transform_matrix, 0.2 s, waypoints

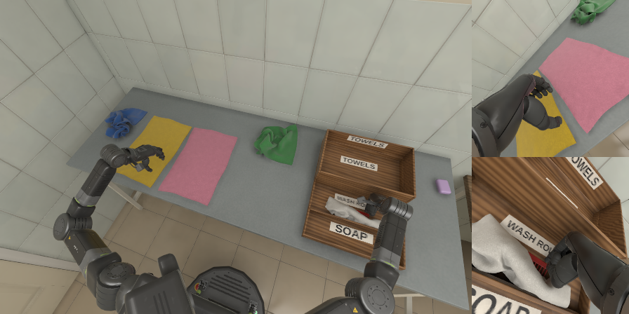R 617 -522 22, -18 0 -98, 98 -1 -18, 0, tips 21 44 80, 17 49 125, 6 43 75, -10 40 67, -23 38 59. L 485 416 153, 0 0 -100, -98 21 0, 59, tips 15 -10 125, 21 -84 125, 4 -84 125, -13 -85 122, -28 -87 109. Base. Camera 140 -170 1010, 48 24 -84, 35 -94 -7
right matrix: 0.014 0.983 -0.180 0.617 1.000 -0.014 0.003 -0.522 0.000 -0.180 -0.984 0.022; gripper: 0.000; thumb: 0.021 0.044 0.080; index: 0.017 0.049 0.125; middle: 0.006 0.043 0.075; ring: -0.010 0.040 0.067; little: -0.023 0.038 0.059
left matrix: -0.210 -0.978 -0.001 0.485 -0.978 0.210 0.000 0.416 0.000 0.001 -1.000 0.153; gripper: 0.059; thumb: 0.015 -0.010 0.125; index: 0.021 -0.084 0.125; middle: 0.004 -0.084 0.125; ring: -0.013 -0.085 0.122; little: -0.028 -0.087 0.109
base: 0.000 0.000 0.000

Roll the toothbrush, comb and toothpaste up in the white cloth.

right matrix: 0.014 0.988 -0.151 0.621 1.000 -0.014 0.004 -0.522 0.002 -0.151 -0.989 0.022; thumb: 0.021 0.044 0.081; middle: 0.007 0.043 0.075; ring: -0.010 0.039 0.067
left matrix: -0.210 -0.978 -0.001 0.485 -0.978 0.210 -0.001 0.416 0.001 0.001 -1.000 0.153; gripper: 0.060; ring: -0.013 -0.084 0.122
